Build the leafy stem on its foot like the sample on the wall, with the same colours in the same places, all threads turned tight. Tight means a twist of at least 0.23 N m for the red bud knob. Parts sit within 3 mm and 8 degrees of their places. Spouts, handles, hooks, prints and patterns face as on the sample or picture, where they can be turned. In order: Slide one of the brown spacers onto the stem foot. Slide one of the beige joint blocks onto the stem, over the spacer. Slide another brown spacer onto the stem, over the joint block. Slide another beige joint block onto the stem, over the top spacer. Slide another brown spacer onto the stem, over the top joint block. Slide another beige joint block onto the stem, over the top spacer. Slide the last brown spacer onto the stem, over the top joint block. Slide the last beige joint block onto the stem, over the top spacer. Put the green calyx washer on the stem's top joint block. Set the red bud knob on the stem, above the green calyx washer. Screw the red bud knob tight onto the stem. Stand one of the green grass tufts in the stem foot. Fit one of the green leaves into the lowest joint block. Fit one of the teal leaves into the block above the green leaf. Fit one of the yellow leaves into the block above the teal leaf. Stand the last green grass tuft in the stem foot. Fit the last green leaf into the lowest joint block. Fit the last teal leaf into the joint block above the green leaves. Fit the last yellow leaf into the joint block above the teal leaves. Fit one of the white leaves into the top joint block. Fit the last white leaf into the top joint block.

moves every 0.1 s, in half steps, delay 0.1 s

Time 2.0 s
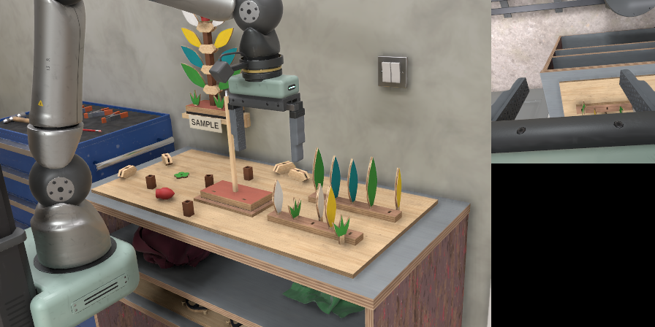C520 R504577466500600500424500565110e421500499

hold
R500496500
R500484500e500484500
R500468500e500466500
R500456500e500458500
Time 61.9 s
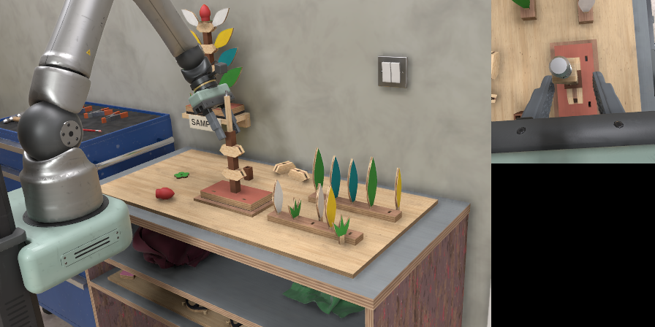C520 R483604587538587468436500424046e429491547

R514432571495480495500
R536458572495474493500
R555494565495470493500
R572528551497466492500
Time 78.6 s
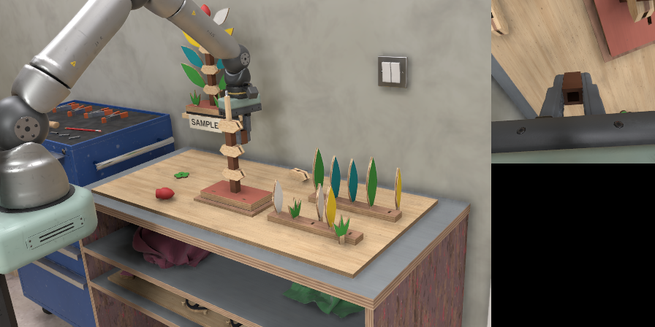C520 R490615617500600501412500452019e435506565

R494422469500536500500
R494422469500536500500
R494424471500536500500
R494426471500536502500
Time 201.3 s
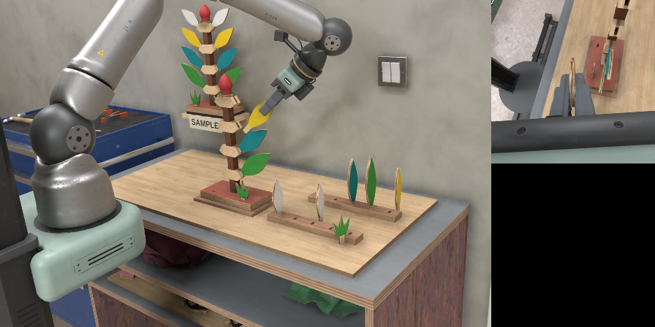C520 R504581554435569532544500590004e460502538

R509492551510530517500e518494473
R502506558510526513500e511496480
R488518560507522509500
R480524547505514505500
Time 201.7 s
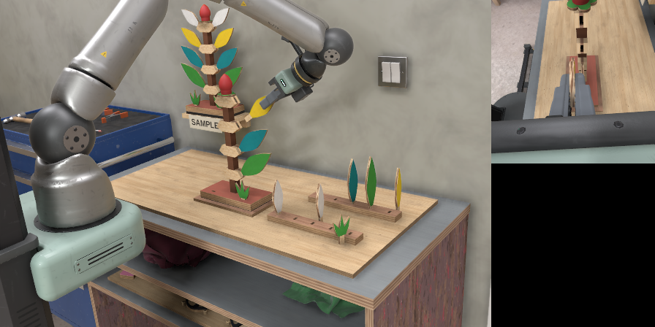C520 R505580566436558550562501579004e464501534

R478522529
R486514512
hold
hold
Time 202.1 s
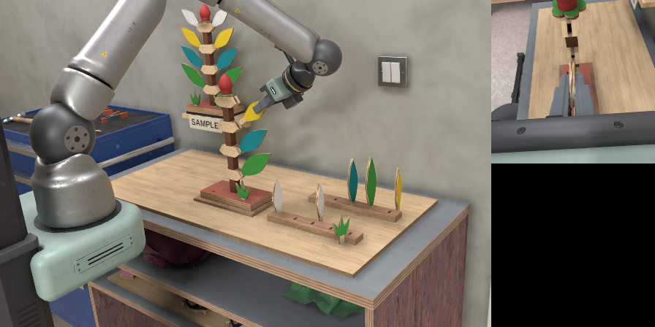C520 R501584572437557554565500576004e462502536

hold
R493506507
R488514512
R486514512
R489510510
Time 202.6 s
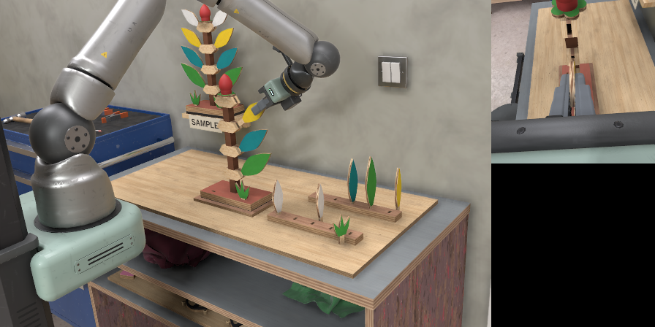C520 R500586573437557553565500576004e462502537

R493506505
R495506505
hold
hold
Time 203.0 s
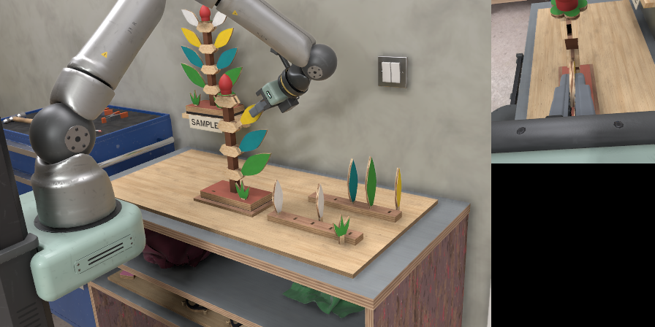C520 R499586574437556554565500576004e461502537

R491508509
R488512512
R486514514
R486514512
R488512512
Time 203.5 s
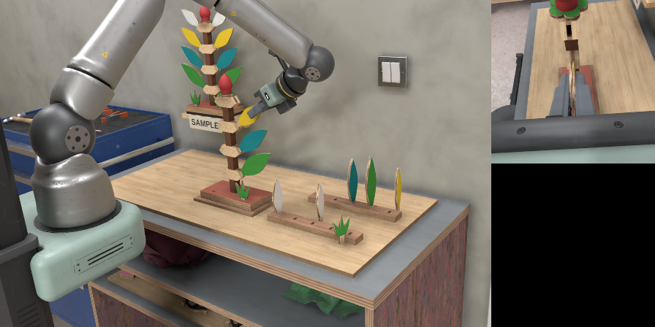C520 R497587575437556554565500576004e461502538

R491510509
R493508507
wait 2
R493508507500500500538
hold
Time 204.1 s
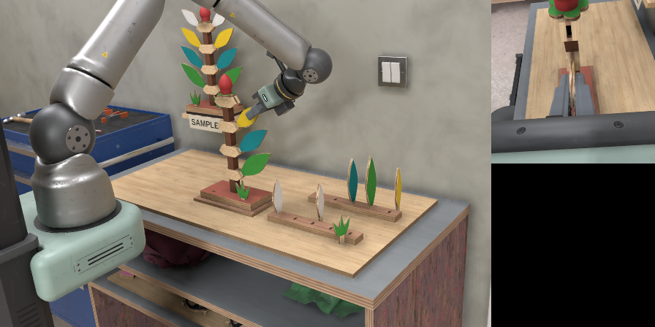C520 R496589576437556554565500576004e461502538

hold
hold
R509492491
R522482483
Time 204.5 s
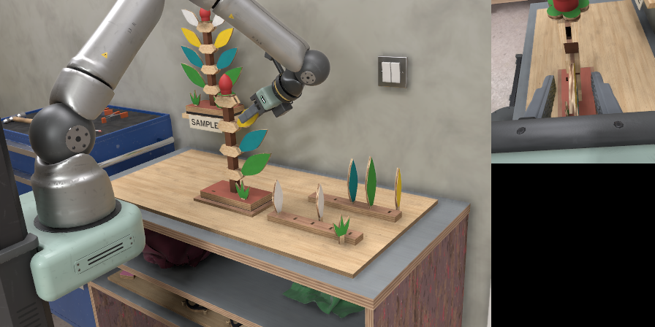C520 R495590577437556554565500576042e460502539

R538468468
R552456452498496500500
R557460446497488496500
R551480446497476494500
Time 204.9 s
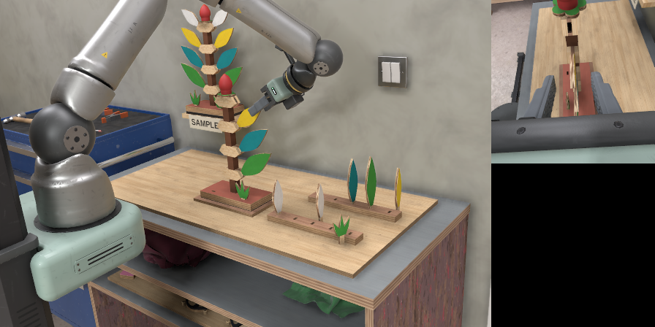C520 R501584571437556553565500576042e464502535

R542502452495468493500e543530488
R538518454495466493500e543534490
R536528455495464491500
R536538457497464490500
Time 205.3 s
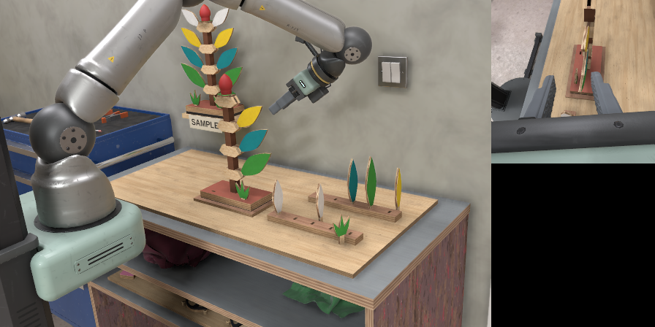C520 R512581560431561539549500587042e472508532

R536542457497466492500
R538548454497466490500
R538552456499466490500
R538554456499466490500
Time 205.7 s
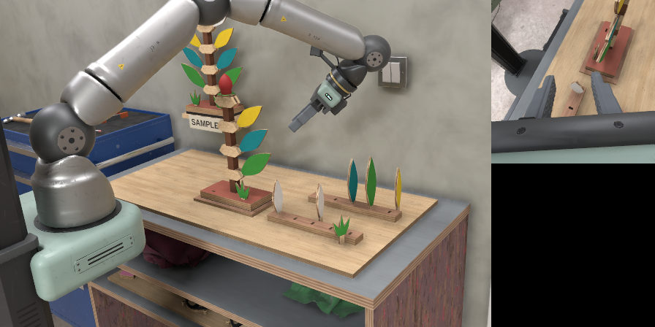C520 R521590550428567518524500597042e480518533

R540556456499466490500
R541560458501464490500
R541562458501464490500
R540562456501466490500
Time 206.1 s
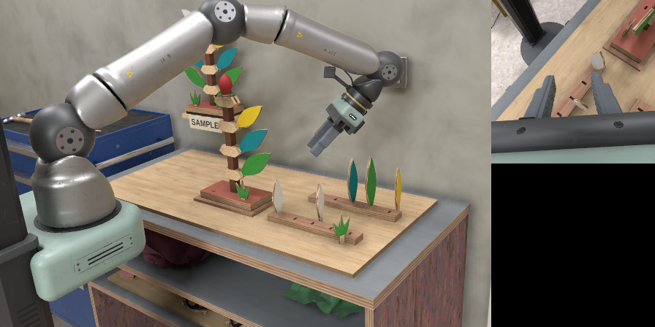C520 R530604539431573496494500600042e487528533

R540562456503466490500
R541562458503466490500
R541560460503466490500
R541560460503466490500
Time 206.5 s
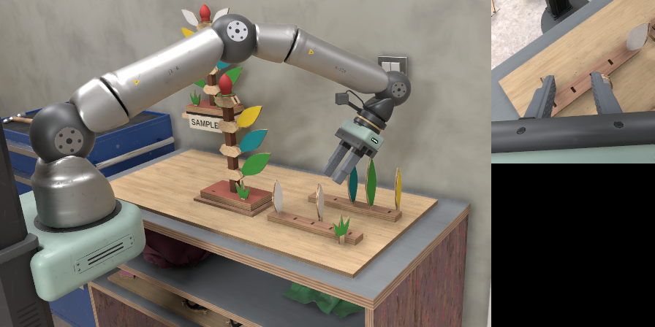C520 R540617529440578480468500595042e491538532

R536550465503472492500
R525536476503480494500
R514520486501488496500
R505508495
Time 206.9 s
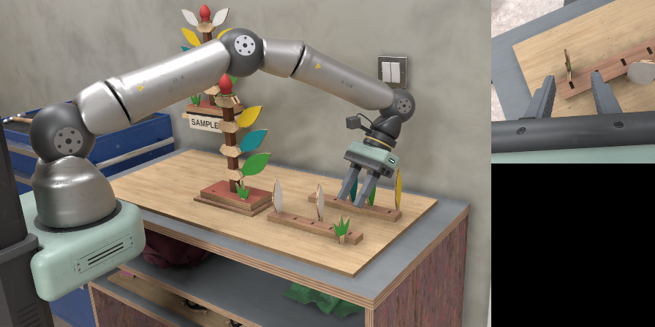C520 R547628522450581470449500586042e494544531

hold
hold
R489514495502500500483e495498509
R480532489
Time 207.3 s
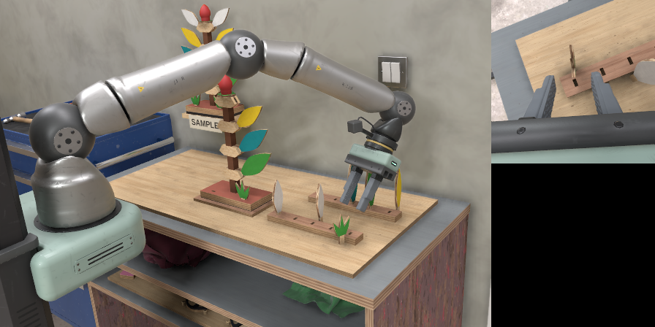C520 R548629521451582469447500585042e494545531

R473544483
R471548480
R475540483
R483528490
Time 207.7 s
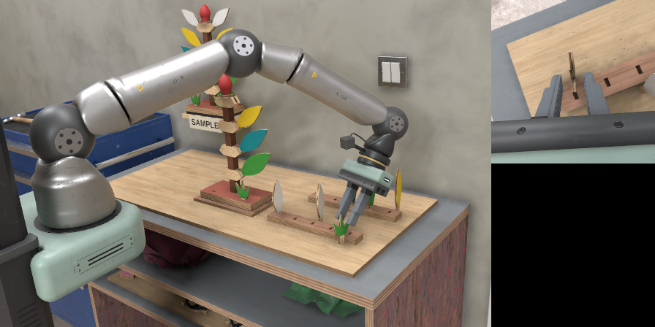C520 R542638518451582470447500585025e493544533

R491516495
hold
hold
hold
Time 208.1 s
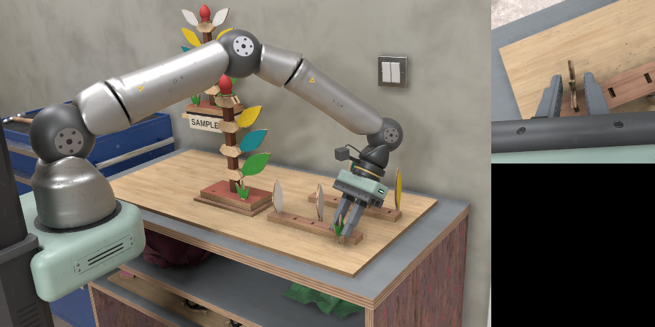C520 R540642516451582470447500585025e493544533

R500498500500498500475
hold
R500500500
hold
R500490500
